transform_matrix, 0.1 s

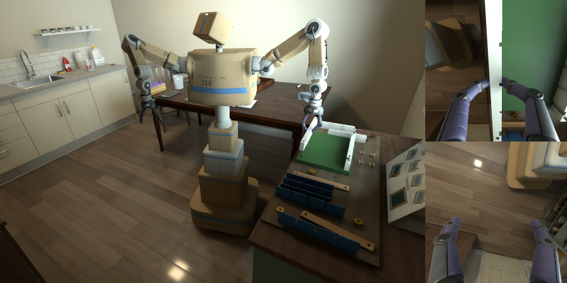R 296 -367 148, 0 0 -100, 0 100 0, 126, tips 0 -74 146, 0 74 147. L 183 544 129, -1 -1 -100, 23 97 -1, 13, tips 0 14 145, 0 -15 146. Base. Camera 1384 407 713, -82 -29 -49, -30 95 -6
right matrix: -1.000 0.001 -0.002 0.296 0.001 1.000 0.000 -0.367 0.002 0.000 -1.000 0.148; gripper: 0.126; thumb: 0.000 -0.074 0.146; index: 0.000 0.074 0.147
left matrix: -0.972 0.233 -0.013 0.183 0.233 0.972 -0.011 0.544 0.010 -0.013 -1.000 0.129; gripper: 0.013; thumb: 0.000 0.014 0.145; index: 0.000 -0.015 0.146
base: 0.000 0.000 0.000

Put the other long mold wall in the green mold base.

left matrix: -0.972 0.233 -0.013 0.183 0.233 0.972 -0.011 0.544 0.010 -0.013 -1.000 0.113; gripper: 0.000; thumb: 0.000 -0.013 0.130; index: 0.000 0.024 0.121
